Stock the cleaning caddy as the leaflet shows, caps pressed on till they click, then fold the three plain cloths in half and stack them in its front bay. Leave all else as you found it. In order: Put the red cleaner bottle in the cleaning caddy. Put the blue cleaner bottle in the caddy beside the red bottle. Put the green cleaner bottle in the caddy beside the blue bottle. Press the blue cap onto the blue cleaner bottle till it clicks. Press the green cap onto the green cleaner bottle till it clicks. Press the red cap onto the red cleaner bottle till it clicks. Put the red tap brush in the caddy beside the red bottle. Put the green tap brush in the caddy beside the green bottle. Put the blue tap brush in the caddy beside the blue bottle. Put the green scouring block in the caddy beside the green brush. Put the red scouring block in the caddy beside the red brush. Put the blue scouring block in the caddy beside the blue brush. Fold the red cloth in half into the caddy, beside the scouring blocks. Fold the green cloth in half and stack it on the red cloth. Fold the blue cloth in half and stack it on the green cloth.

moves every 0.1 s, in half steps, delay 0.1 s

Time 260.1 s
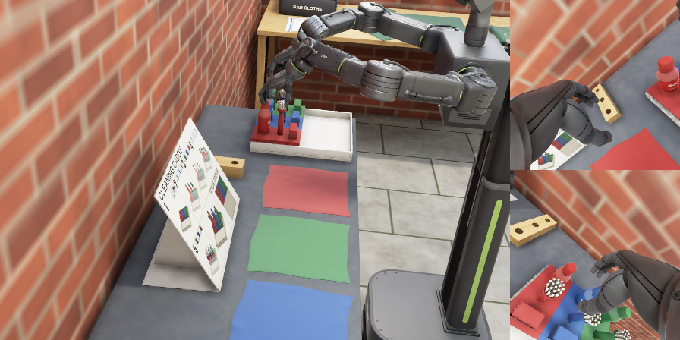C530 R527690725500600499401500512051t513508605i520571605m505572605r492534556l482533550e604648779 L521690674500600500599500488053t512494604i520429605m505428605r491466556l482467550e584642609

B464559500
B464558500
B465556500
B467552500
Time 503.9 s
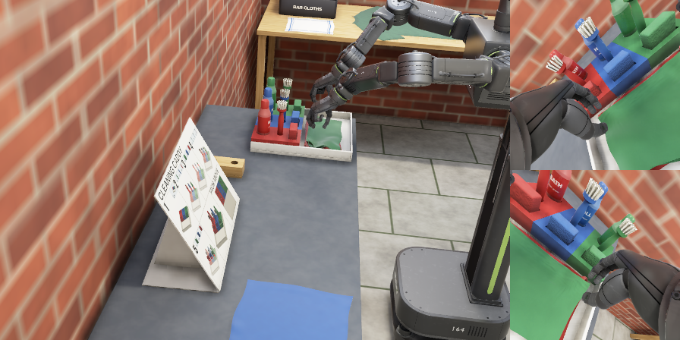C530 R567727767499600500401500513024t513521605i520558606m506557606r492534555l482533550e637649814 L560727718500600500599500488024t512479604i520443605m505442605r492466556l482467550e618650655

B500509500
B500514500
B500518500
B500523500
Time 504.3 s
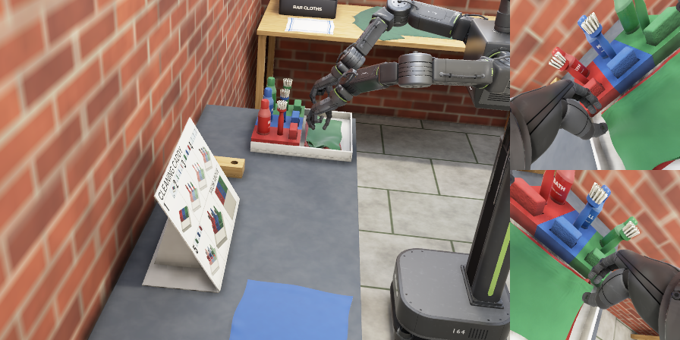C530 R566727764499600500401499513024t513521605i520558606m506557606r492534555l482533550e637649811 L560727714500600500599500488024t512479604i520443605m505442605r492466556l482467550e617650652

B500528500
B500532500
B500536500
B500540500
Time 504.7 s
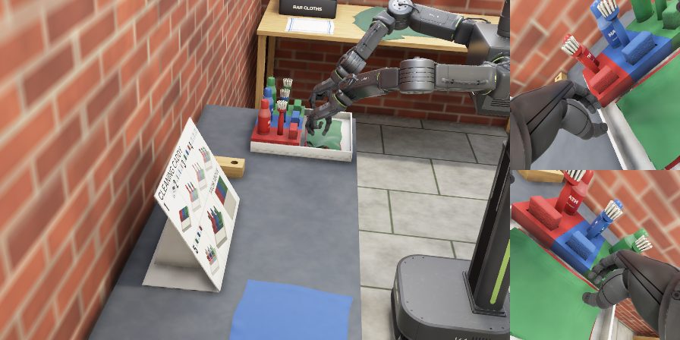C530 R565727752499600500401500513024t513521605i520558606m506557606r492534555l482533550e636649800 L558727702500600500599500488024t512479604i520443605m505442605r492466556l482467550e616650641

B500545500
B499549501
B499552501
B500555500
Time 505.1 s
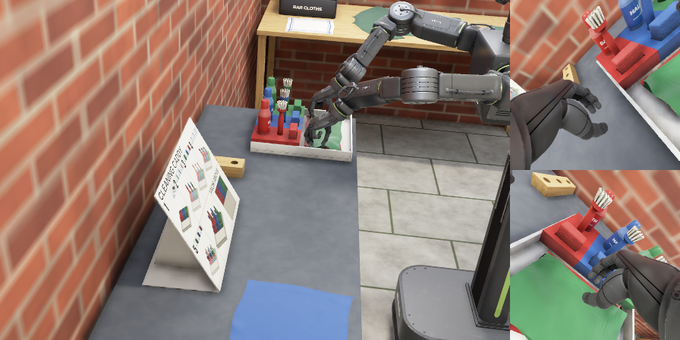C530 R562727732500600500401500513024t513521605i520558606m506557606r492534555l482533550e633649782 L556727683500600500599500488024t512479604i520443605m505442605r492466556l482467550e614650622

B500558500
B500561500
R502500498 B500564500
B500567500
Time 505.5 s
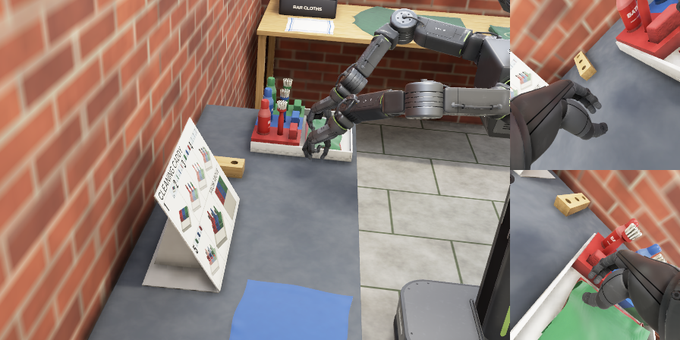C530 R559727708499600500401500513024t513521605i520558606m506557606r492534555l482533550e630649758 L553727658500600500599500488024t512479604i520443605m505442605r492466556l482467550e611650598

B500569501
B500571501
B499572500
B499573500
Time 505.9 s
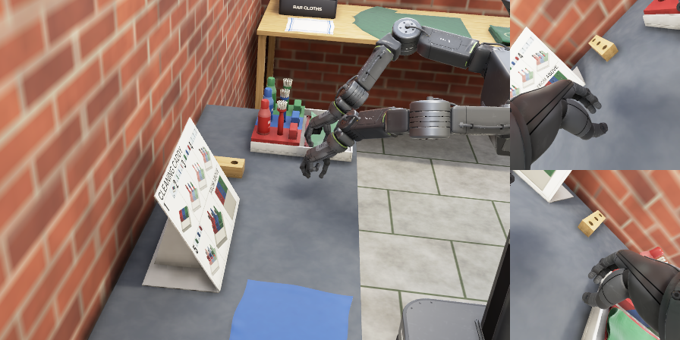C530 R556727678499600500401499512024t513521605i520558606m506557606r492534555l482533550e626649729 L549727629500600500599500488024t512479604i520443605m505442605r492466556l482467550e607650570

B500574500
B500575500
B500575500
B500575501
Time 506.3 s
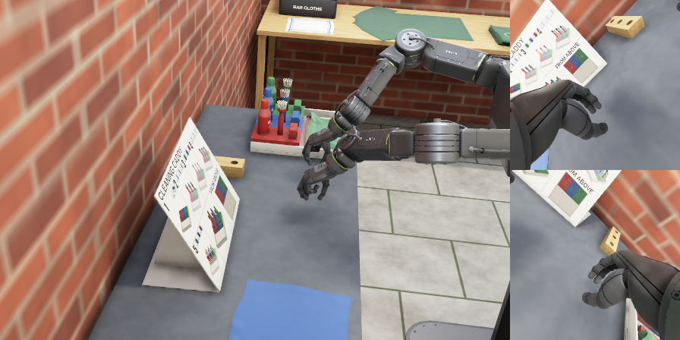C530 R552727648499600500401500512024t513521605i520558606m506557606r492534555l482533550e623649698 L546727598500600500599500488024t512479604i520443605m505442605r492466556l482467550e603650539

B500575501
B499575500
B499574500
B500573500
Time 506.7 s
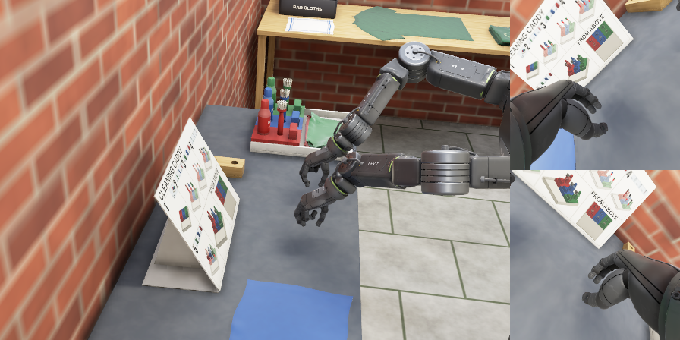C530 R548727616500600500401500512024t513521605i520558606m506557606r492534555l482533550e619649667 L542727567500600500599500489024t512479604i520443605m505442605r492466556l482467550e600650508

B500571501
B500569500
B500567500
B500565500
